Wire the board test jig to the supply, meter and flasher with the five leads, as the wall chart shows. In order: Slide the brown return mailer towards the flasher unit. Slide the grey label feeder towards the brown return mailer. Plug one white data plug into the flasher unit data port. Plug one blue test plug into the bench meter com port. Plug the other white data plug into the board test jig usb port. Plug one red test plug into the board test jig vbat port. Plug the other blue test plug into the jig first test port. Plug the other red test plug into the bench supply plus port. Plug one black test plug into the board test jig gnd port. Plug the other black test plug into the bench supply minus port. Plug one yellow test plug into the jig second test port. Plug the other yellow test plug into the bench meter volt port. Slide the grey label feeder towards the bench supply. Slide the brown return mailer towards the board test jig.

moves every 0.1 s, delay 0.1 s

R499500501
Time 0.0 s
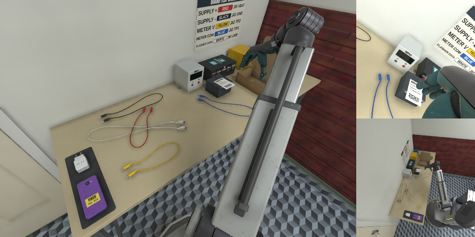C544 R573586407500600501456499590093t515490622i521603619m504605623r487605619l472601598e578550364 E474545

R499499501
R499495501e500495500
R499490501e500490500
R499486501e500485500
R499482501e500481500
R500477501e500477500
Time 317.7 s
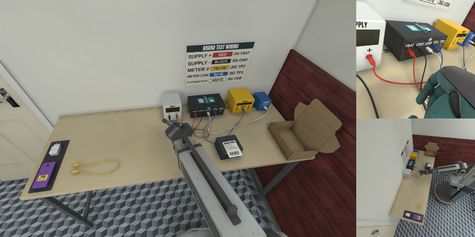C546 R503694405478594525574499568006t518530604i518566605m506536587r491531578l481532570e508642350 E500546

R442501479499486501500
R442501479499487501500
R443501479499487501500
R443502479499486501500
R442501479500486501500
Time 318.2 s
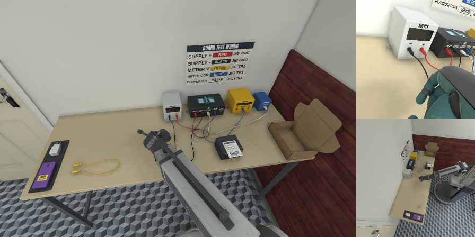C546 R475695394473594520557499582006t518530604i518566605m506536587r491531578l481532570e489643339 E500546

R442501479500486501500
R442501479499486501500
R442502480499486501500
R442502480499486501500
R442502480499486501500
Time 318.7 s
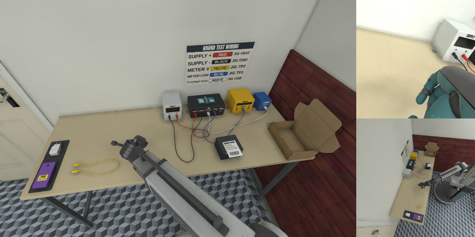C546 R439696380468594511532499595006t518530604i518566605m506536587r491531578l481532570e470644331 E500546

R442503479500486501500
R442504479500486501500
R442504480499486501500
R442505480499486501500
R442506480500487501500
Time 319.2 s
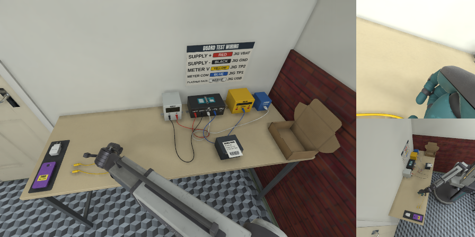C546 R408698368467594502507500600006t518530604i518566605m506536587r491531578l481532570e449646325 E500546

R442507480500487501500
R442507480499486501500
R447507482499487501500
R454506484500489501500
R466505489500492501500
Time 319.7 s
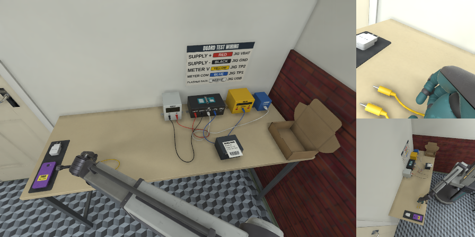C546 R378702356467594494483500599006t518530604i518566605m506536587r491531578l481532570e426650321 E500546

R478503493499495501500
R490501498
hold
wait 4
R502499501
hold
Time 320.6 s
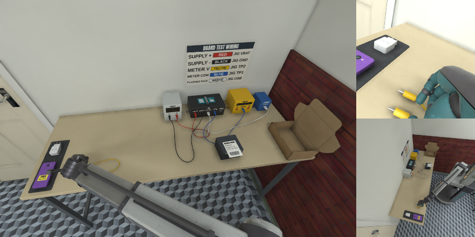C546 R369703353467594492477500597006t518530604i518566605m506536587r491531578l481532570e418651321 E500546

hold
hold
R495507502500499500500
R489515502500498500500
R490517502
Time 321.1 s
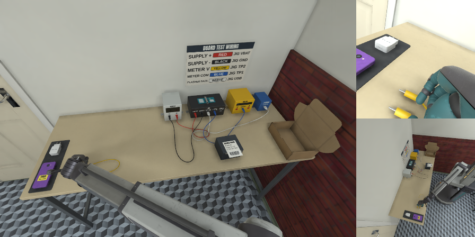C546 R368706353467594492476500597006t518530604i518566605m506536587r491531578l481532570e417652321 E500546

R494516502
R498514501
R500512500
R501507500
R501503501500500500500
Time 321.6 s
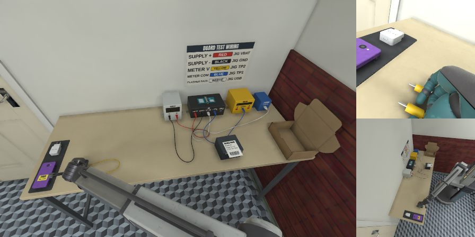C546 R365713354467594491475500597006t518530604i518565604m506536587r491531578l481532570e414660322 E500546

R501503501t499503501i500498501
Rt499505501i500496501
hold
Ri500496500
Ri500496499
Rt499502500i500496499
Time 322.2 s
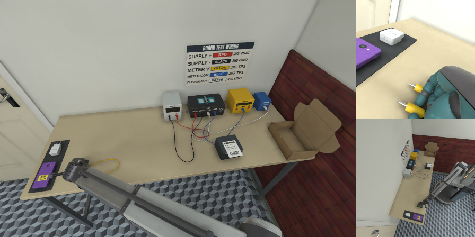C546 R365713354467594492475500597000t518534604i519561604m506536587r491531578l481532570e414660322 E500546

Rt499498500i500499500
Rt499500499i500498499m500499498r500499498l501500499
Rt500502500i501498499m500498496r500499496l502499496
Ri501497499m500498496
Rt499503500m500498496r500499496l502499496
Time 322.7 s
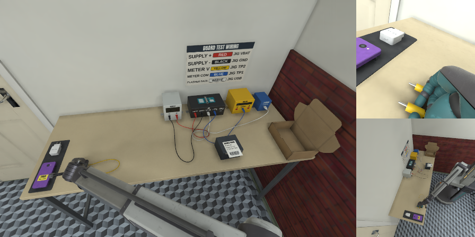C546 R365713354467594492475500597000t518534602i519558603m506536586r491531577l482532569e414660322 E500546

Rt499502500i500496499m500498496r500499496l501499496
Rm500499496r500499496l501499496
Rm501499496r500499496l501500497
Rm501499496r500499496l501500497
Rm500499496r500499496
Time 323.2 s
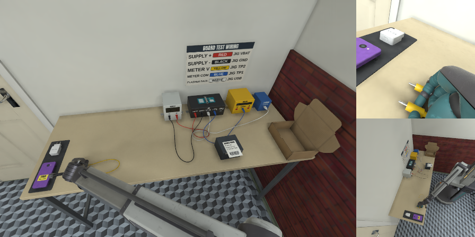C546 R365713354467594492475500597000t519536603i519558604m507533579r492529571l483530562e414660322 E500546

hold
R501500501t500505497i502493496m500500498r500500497l500501500
R501495501t500510495i502488493m500501498
R501490501t501512493i503487491m500500497r500500497l500500499
R502486501t500508495i499491494m500500497r500500496
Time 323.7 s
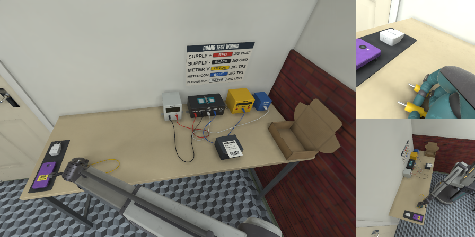C546 R365712354467594492475500597000t518536604i523557603m507533574r492529568l483531559e414659322 E500546

R504487501500501500500t501505496i498496498m500500497l500500498
R508489503500502500500r500500497
R516490506500505500500r500500497
R526492510500509500500m500500499l501500500
R537493514500513499500
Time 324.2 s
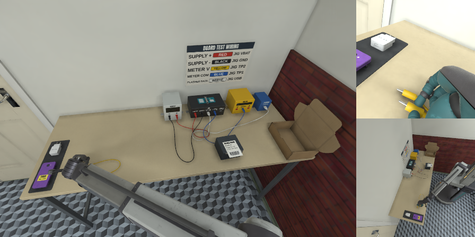C546 R369707355467594493479500598000t519537604i519558604m507533571r492529564l483531557e417654321 E500546

R548492518500517499500i501494496
R555491520500519499500t500506496i501492496
R558491520500520499500t500508495i502491495
R559491521500521498500t500509494i502490494
R560491522500521498500t500511493i502489493
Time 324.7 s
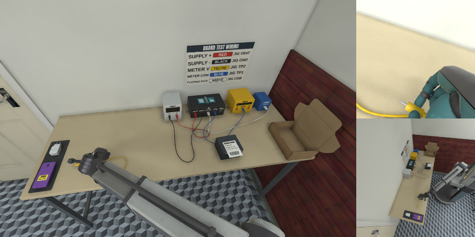C546 R398701365467594504514500599000t519537604i519558604m507533570r492528564l483531556e433650323 E500546

R560491522500521498500t501512492i503487492
R559491522500521498500i502488492
R558491521500521498500t501514491i501486492
R558491521500521498500i503487492
R559491522499521498500
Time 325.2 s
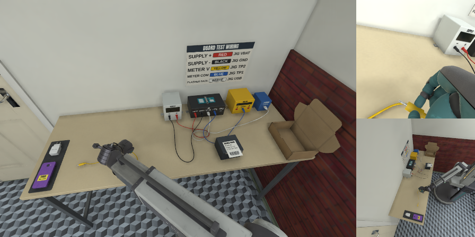C546 R426697376472595514547500588000t519537604i519557603m507533570r492528564l483531556e450645328 E500546

R559491522499521499500
R559491522500521499500
R559491522500521498500
R559492523499520498500
R559493523498518499500
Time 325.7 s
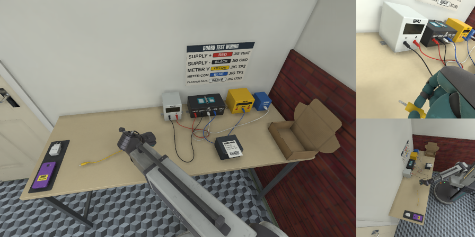C546 R458692387481595523577500564000t518537604i519557603m507533570r492528564l483531556e466640338 E500546

R559496523498514501500t502515490
R559500523498511502500
R560502524498508502500
R560502524498507502500
R560502523498507503500
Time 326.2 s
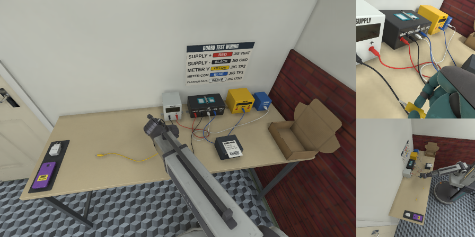C546 R493691401483596523590506543000t519537604i519557603m507533570r492528564l483531556e488638352 E500546

R560503523499506503500
R560503524499506503500
R560503524499506503500
R560502524499506503500
R560502523499506503500
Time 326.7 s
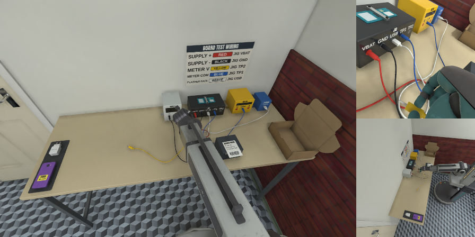C546 R525692413479595522594513532000t519537604i519557603m507533570r492528564l483531556e514637365 E500546

R560503523498506503500
R560503524499507504500
R560502524499507504500
R560502523499506503500
R558502522499506503500
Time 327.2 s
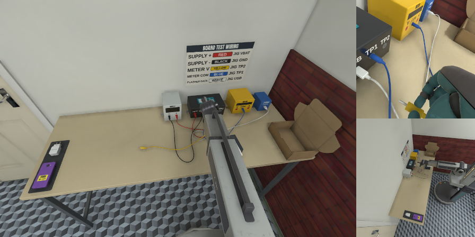C546 R557693425475594522596521520000t519537604i519557603m507533570r492528564l483531556e542637379 E500546

R554502521500506503500t501515489i502488493
R544502517500504502500
R531502512500503501500
R518501507500502500500
R507500503500501500500t501511492i500491495
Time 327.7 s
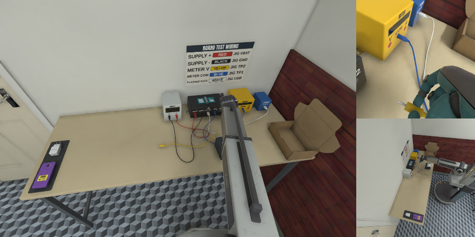C546 R579694434472593523596526512000t519537604i521557604m507533570r492528564l483531556e564637391 E500546

Rt501508494i499495497
hold
Ri499494497
Rt500507495
hold
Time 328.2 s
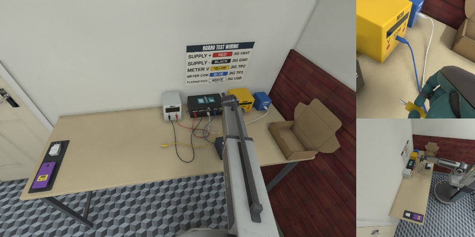C546 R581694435472593523596526511000t519537604i519558604m507533570r492528564l483531556e566637392 E500546

R500501500
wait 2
R500500500
hold
R500501501t501508495i502492496
R499505505500499500500t501510493i502490494
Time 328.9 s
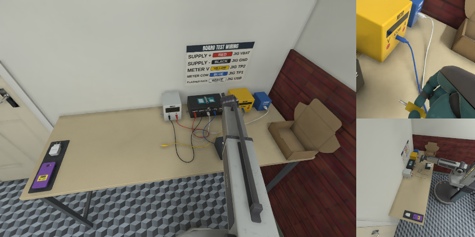C546 R581694434472593523596526511000t519537604i519558605m507533570r492528564l483531556e566638391 E500546

R498510510501498500500
R497514515501497501500t501511493
R497516519501496501500
R497513519501497500500
R497508517501498500500t501512492i502489494
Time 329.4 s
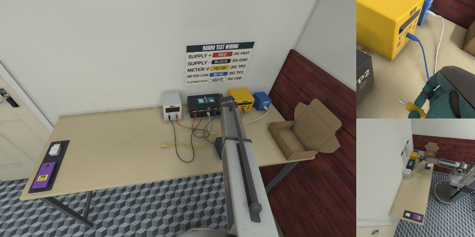C546 R580700440471593523595526516000t519537604i519558604m507533570r492528564l483531556e566643396 E500546

R497504515t501511493i502490495
R498502513
R499500508
hold
hold
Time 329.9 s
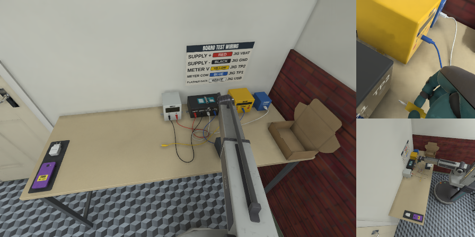C546 R578703448470593523595526518000t519537604i519558604m507533570r492528564l483531556e565645403 E500546

hold
R500501504
R500501508
R500501510
R499500509
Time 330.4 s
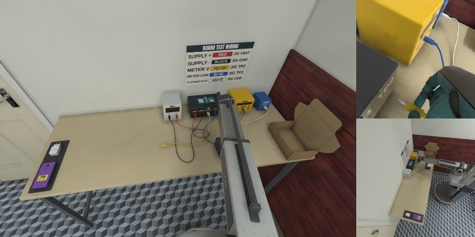C546 R578703450470593523595526518000t519537604i519558604m507533570r492528564l483531556e565645405 E500546

R499500509
R499500508
R500500507
R500500506
R500500505
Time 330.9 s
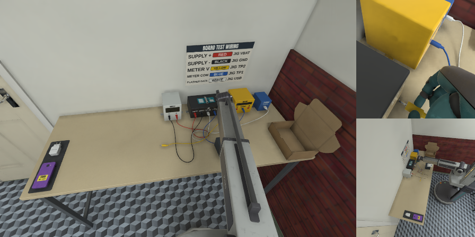C546 R578703454470593523595526518000t519537604i519558604m507533570r492528564l483531556e564645409 E500546

R500500504
hold
hold
hold
R500500502
R499500504
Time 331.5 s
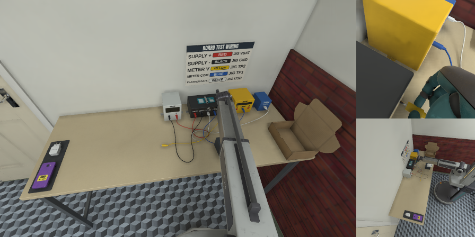C546 R577703455470593523595526518000t518537604i519558604m507533570r492528564l483531556e564646411 E500546

R499500504t501512492i502489493
R499501505t502514491i503487492
R499501506t503516489i503485490
R498501506t503518487i504484488
R498500506t503520485i504482487
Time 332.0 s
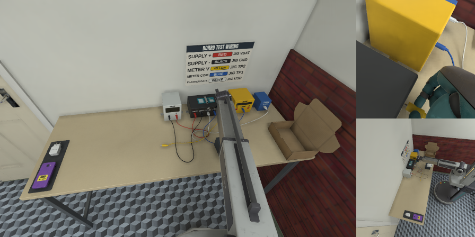C546 R577703457470593523595526518000t518537604i519557604m507533570r492528564l483531556e564646412 E500546

R498500506t504521483i505481486
R498500507i504482487
R498501508
hold
hold
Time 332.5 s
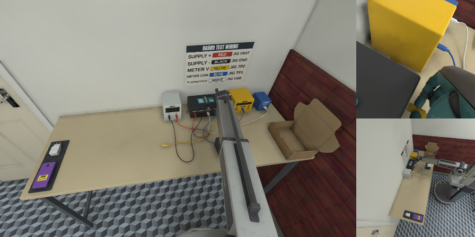C546 R577703459470592524595526518000t517538604i519557603m507533570r492528564l483531556e564646414 E500546

hold
hold
R500500502
R501500500
R501500499
R501500498
